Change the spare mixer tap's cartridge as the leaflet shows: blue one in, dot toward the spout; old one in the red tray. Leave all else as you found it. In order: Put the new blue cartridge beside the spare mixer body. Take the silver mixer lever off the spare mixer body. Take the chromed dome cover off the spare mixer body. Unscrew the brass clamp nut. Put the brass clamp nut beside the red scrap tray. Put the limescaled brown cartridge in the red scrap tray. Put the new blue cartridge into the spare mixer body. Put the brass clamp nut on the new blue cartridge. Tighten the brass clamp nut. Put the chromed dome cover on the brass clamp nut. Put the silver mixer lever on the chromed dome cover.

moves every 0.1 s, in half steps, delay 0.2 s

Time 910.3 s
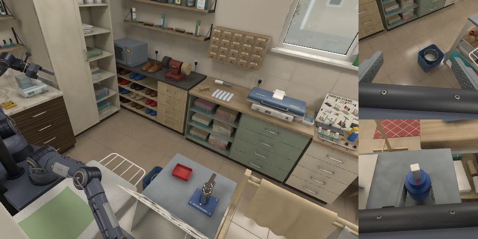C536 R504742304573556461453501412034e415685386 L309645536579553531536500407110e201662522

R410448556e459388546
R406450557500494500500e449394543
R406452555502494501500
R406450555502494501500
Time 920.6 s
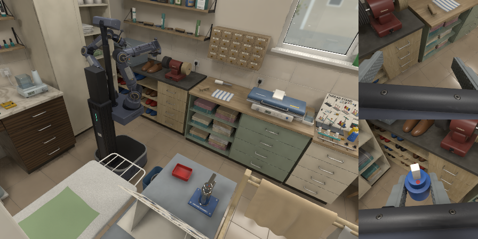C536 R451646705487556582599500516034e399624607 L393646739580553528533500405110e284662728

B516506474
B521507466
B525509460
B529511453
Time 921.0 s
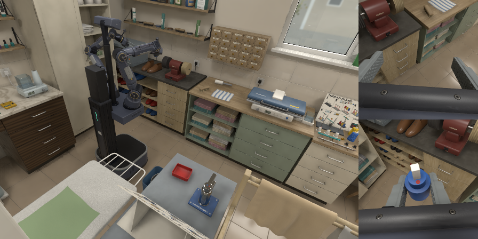C536 R456646705492556583600500510034e398624610 L400645743582553523527500404110e290662737

B533512447
B537512441
B540513436
B544515431
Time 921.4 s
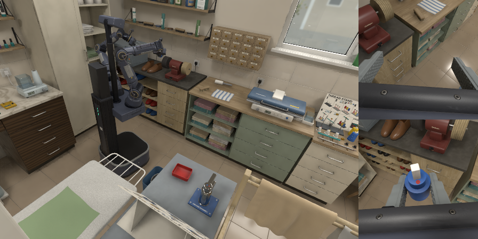C536 R467646705504556583600500496034e397624618 L418645750584553511513500401110e306662759

B546516426
B548516423
B551516418
B553516417
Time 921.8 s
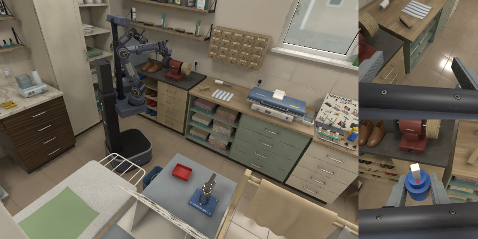C536 R484646703520556580597500476034e398624631 L444645757585553494493500400110e336662786

B556517412
B555518413
B556518410
B557518410
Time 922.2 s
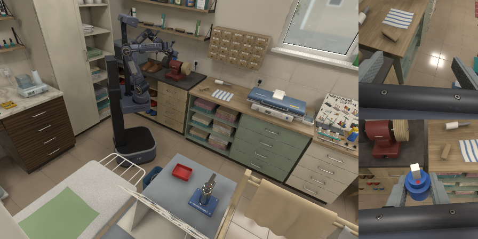C536 R503646695539556573588500453034e402624646 L478646758581553474469500405110e379662812

B556517411
B555517413
B555517412
B553517415
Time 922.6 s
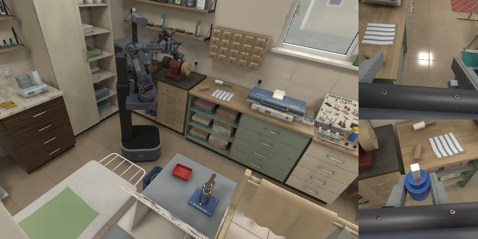C536 R521646683556556561574500432034e411624661 L512646750571553454446500416110e430662827

B552517417
B549516422
B547515425
B545515428
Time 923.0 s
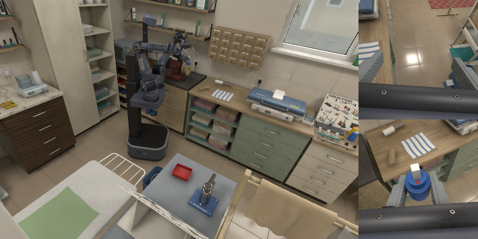C536 R534646668569556546555500417034e422624673 L542646734558553438427500431110e481662829

B542514434
B539513438
B535512444
B530511451
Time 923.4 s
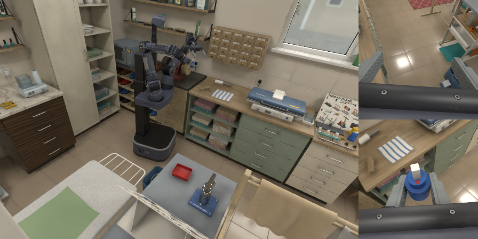C536 R542646652577556531537500407034e433624680 L562646716545553428415500447110e523662821

B527510457
B522508464
B518506471
B514505477
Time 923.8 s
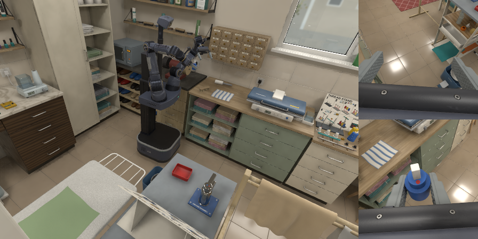C536 R545646642580556521526500403034e442624684 L574646703536553423409500458110e552662810

B509504485
hold
hold
hold
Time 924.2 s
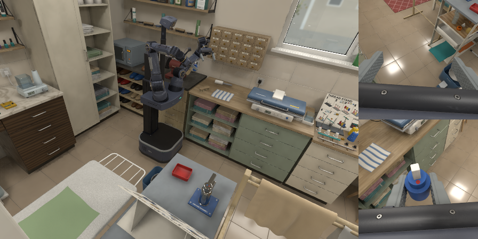C536 R546646636581556516519500402034e447624685 L579646695530553420406500465110e565662804

hold
hold
hold
hold
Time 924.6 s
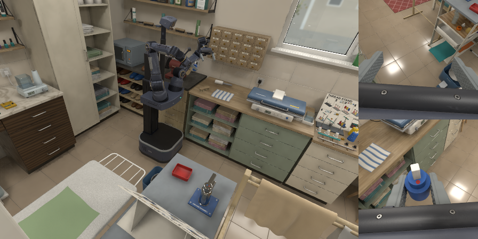C536 R546646636581556515519500402034e447624685 L579646695530553421407500465110e565662804

Le493496504
Le471484514
Le450472520
Le439466521
Le440466518
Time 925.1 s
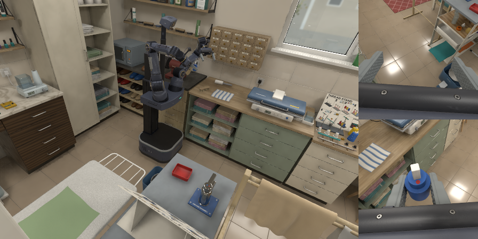C536 R546646637581556516519500402034e447624685 L579646695530553421407500464110e563661805

Le442468512
Le445470509
Le457478506
hold
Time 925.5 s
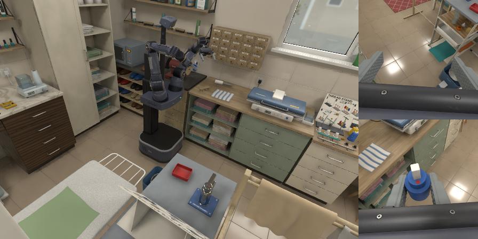C536 R546646637581556516519500402034e447624685 L579646695530553421407500464110e550654808

L498500499
hold
hold
B501500500
B505500500
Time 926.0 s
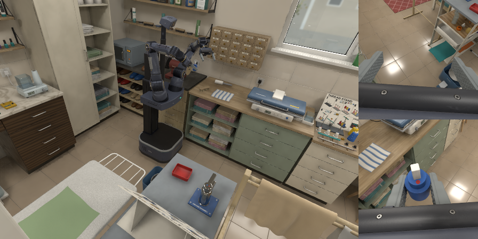C536 R546646637581556516519500402034e447624685 L579646695530553420407500464110e545651809

B512500499
B520500499
B526499499
B533499499
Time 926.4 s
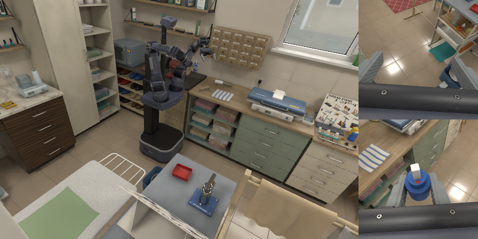C536 R548646635582556515519500402034e449624684 L581645694530552420406500465110e547651808

B540499499
B546500498
B550499498
B556499498
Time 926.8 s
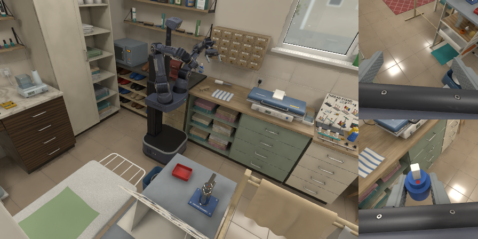C536 R561646627582556515518500402034e460624678 L593645686530553420406500465110e558651801

B561499498
B564499498
B569499497
B573498497
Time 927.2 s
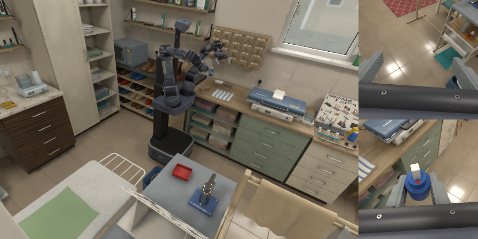C536 R578646617582556515518500402034e479624666 L611646675529553420406500465110e578651789

B574498497
B574499498
B576499497
B576499497
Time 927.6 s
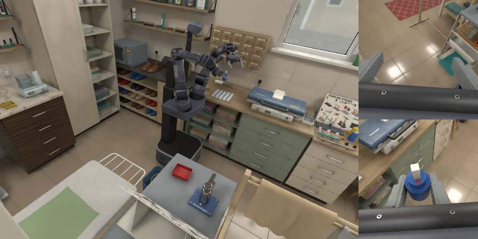C536 R605646599582556514517500401034e504624651 L639646657529553420406500466110e604651773

B577498497
B575498497
B574498497
B571499498
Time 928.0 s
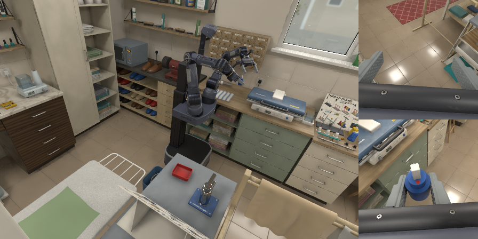C536 R632646582582556513516500401034e531624635 L666646640528553420406500467110e632651756

B569499498
B565499498
B562499498
B557499498
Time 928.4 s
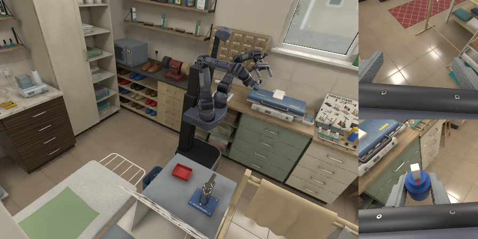C536 R656646566582556513515500401034e556624619 L691646623527553420405500468110e658651740

B553499498
B546499498
B541499498
B535500498
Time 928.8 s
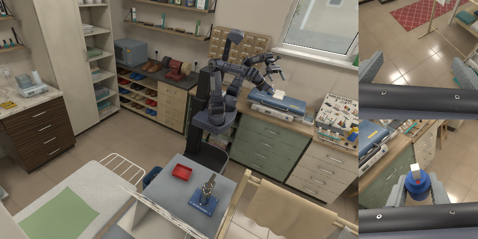C536 R676646553582556512515500401034e576624607 L711646610527553419405500468110e679651727

B528500499
B521500500
B514499500
B507500499
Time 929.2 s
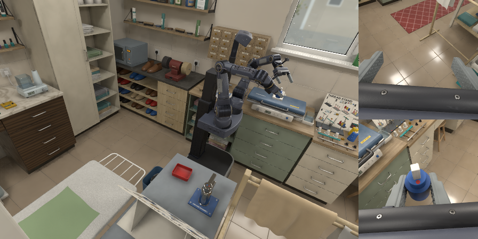C536 R687646545582556512515500401034e588624599 L722646603527553419405500469110e692651718

B506498496
B513492487
B525484475
B537477463
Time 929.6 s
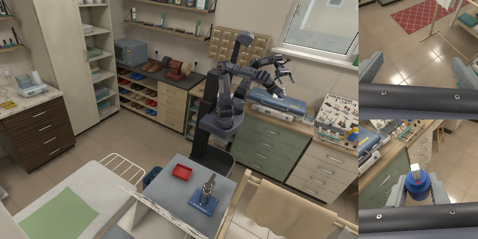C536 R688646543582556511514500401034e592624597 L724645600526552419405500469110e696651716

B546472455
B552468448
B554466446
B555465444
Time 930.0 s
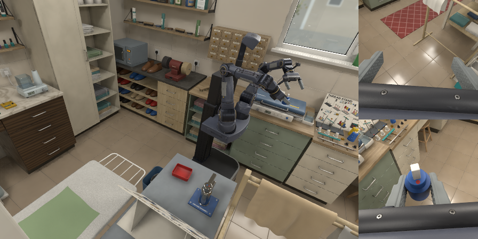C536 R687646519583556502503500400034e596624585 L729646571517553417402500480110e711651693

B551468449
B544473455
B536478464
B526485474
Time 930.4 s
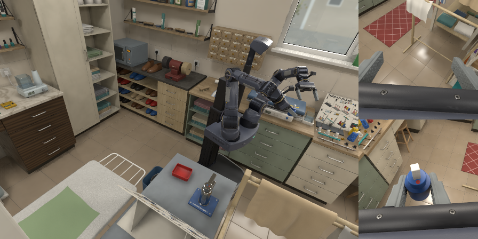C536 R682646489582556491489500401034e601624566 L730646536505553415400500493110e731651655

B514492486
B504498493
B502501491
B505502483
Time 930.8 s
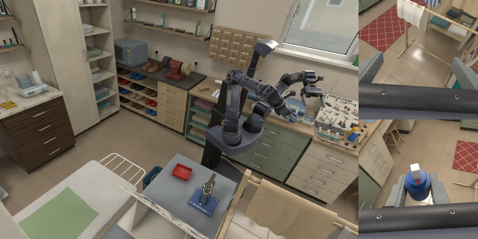C536 R676646473582556485481500402034e602624556 L728646515499553415400500502110e739651635

B509503473
B511504465
B513504456
B515504449
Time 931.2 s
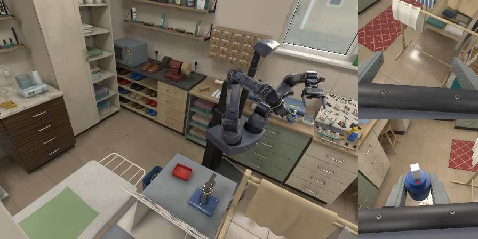C536 R673646470580556480475500403034e603624556 L727646510494553415400500507110e743651629

B518505441
B520506435
B523507428
B523507426
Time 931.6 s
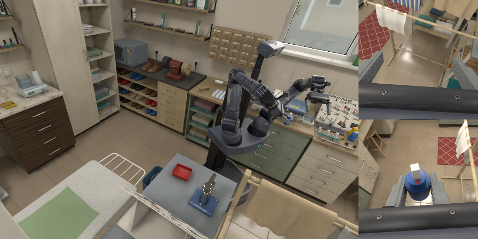C536 R662646463576556467461500408034e606624558 L722645493481553417403500523110e755651610

B525507420
B526506417
B526507416
B527507414
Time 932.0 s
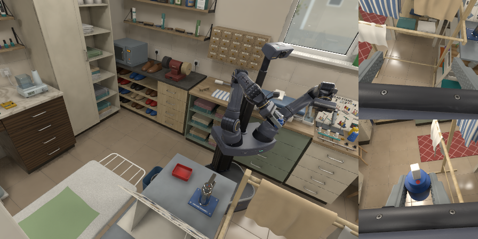C536 R646646454567556451442500419034e612624559 L711645471463553423410500543110e769651578

B527507412
B527507414
B527507414
B526507418
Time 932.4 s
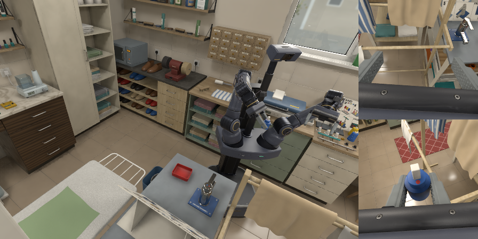C536 R625646449553556436423500436034e618624559 L692646449445553435423500564110e775651539

B524506421
B523506425
B522506430
B520506436
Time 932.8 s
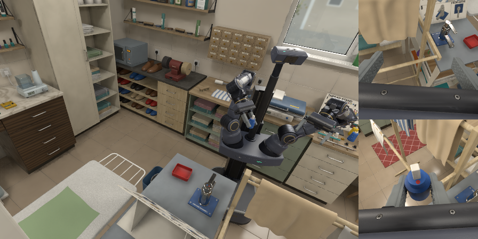C536 R605646449537556426411500455034e624624558 L670646433432553450440500580110e772651501

B518505442
B515505450
B513504457
B510503466
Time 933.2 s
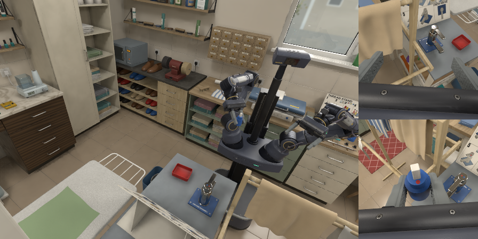C536 R591646451525556421405500470034e628624556 L653646426424553461454500589110e763651472

B508502473
B506502482
B503501492
hold
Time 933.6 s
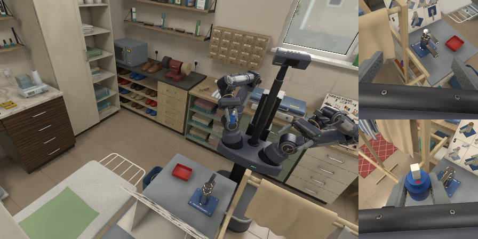C536 R582646455516556419402500481034e631624555 L641646422421553470465500593110e755651457

hold
hold
hold
R506524495501494502500
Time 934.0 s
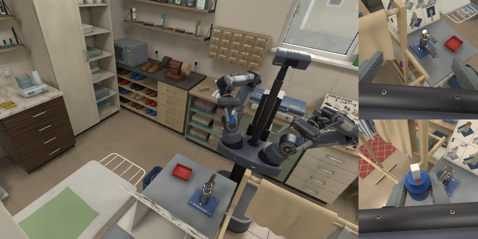C536 R582646455515556418402500482034e631624554 L640646422420553470465500594110e754651455

R510552488503488503500
R513578483503484505500
R516590480505482506500
R520602477505480506500
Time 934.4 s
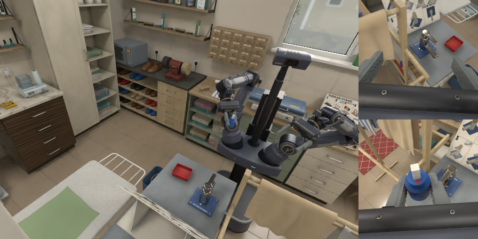C536 R583653453519557420403499477034e629624555 L640646422420553470465500594110e754651455

R518608476504482507500e436490489
R515610477504484507500e427492486
R515614477505486506500e408494485
R513614477503490505500
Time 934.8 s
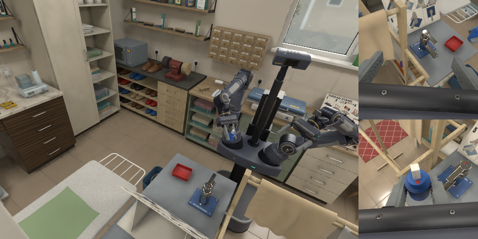C536 R587674448526561425407495464034e618622554 L640646422420553470465500594110e754651455

R511614478503494503500
R506614479501500502500
R503606478499504502500
R503606476496512499500
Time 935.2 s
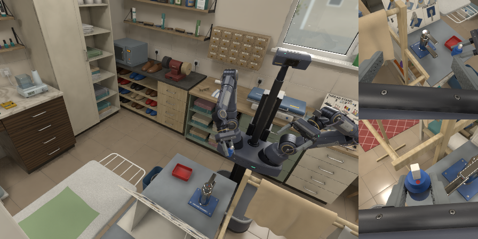C536 R590698443530563429410494457034e593622552 L640646422420553470465500594110e754651455

R504610474497520497500
R494608479495532494500
R486608483494542492500
R480604492493548489500
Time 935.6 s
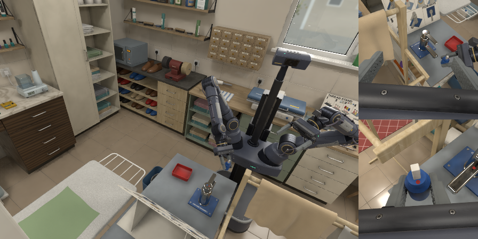C536 R590718438525562425407494464034e561635543 L640646422420553470465500594110e754651455

R478592496492544491500
R485570500495530494500
R494548500499514498500
R499534502
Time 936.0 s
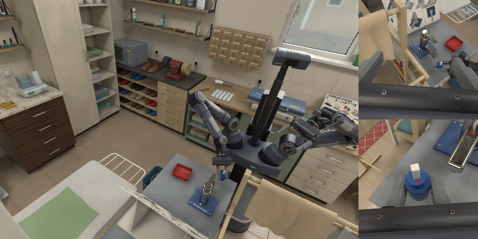C536 R586741435503556417400500496034e541656527 L640646422420553470465500594110e754651455

R499524502
R499512502
hold
hold
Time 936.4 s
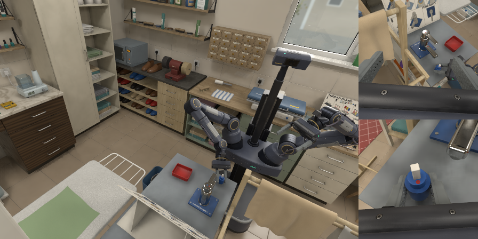C536 R586747435501556417400500499034e536667521 L640646422420553470465500594110e754651455

R499504502500500500536
hold
hold
hold
hold
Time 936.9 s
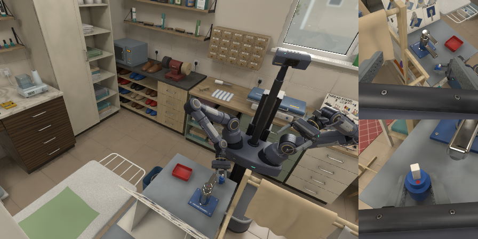C536 R586747435501556417400500499034e535667521 L640646422420553470465500594110e754651455

hold
hold
hold
hold
hold
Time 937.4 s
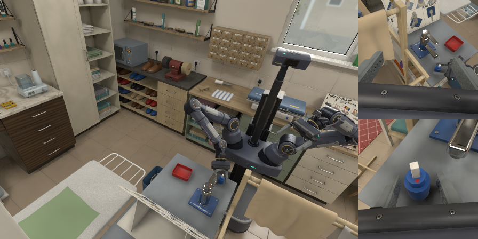C536 R586748435501556417400500499056e535668521 L640646422420553470465500594110e754651455

R501494502
R501478504
R500456508
R500436513
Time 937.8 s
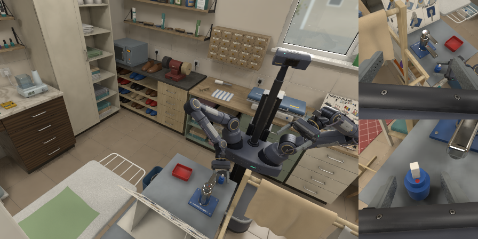C536 R586748435501556417400500499070e535668521 L640646422420553470465500594110e754651455

R500422515
R500412513500502500500
R496406505502506501500
R484406489504510499500
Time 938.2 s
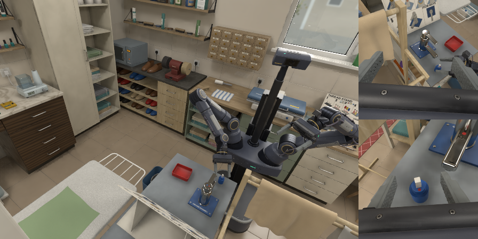C536 R586733438501556417400500499070e543653529 L640646422420553470465500594110e754651455

R469406472504514499500
R454418451504514499500
R444436437502512499500
R433454425502512499500e509494463
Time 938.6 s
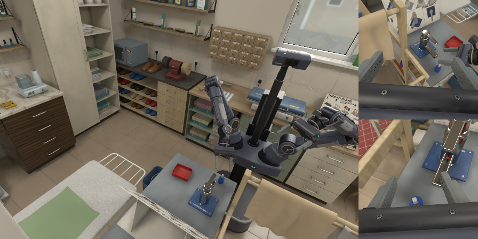C536 R582715434494558419400500507070e564633539 L640646422420553470465500594110e754651455

R427470422502512499500
R427484424504510501500
R430490427504508501500
R444494443502506501500
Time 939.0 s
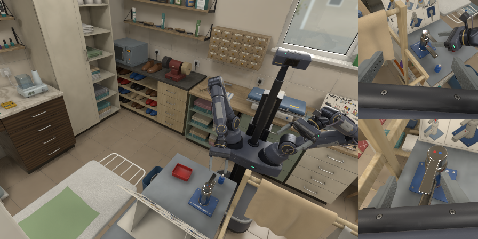C536 R570707421489560421401501514070e569630533 L640646422420553470465500594110e754651455

R460496459500506500500
R479498481500504500500
hold
hold
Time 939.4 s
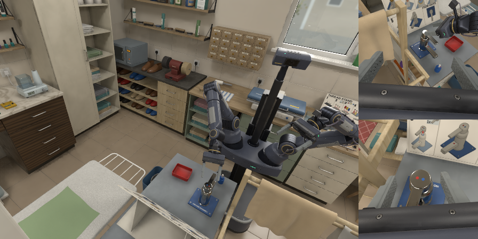C536 R557705407485561422402500519070e562635524 L640646422420553470465500594110e754651455

hold
hold
hold
R501514496
R499530489
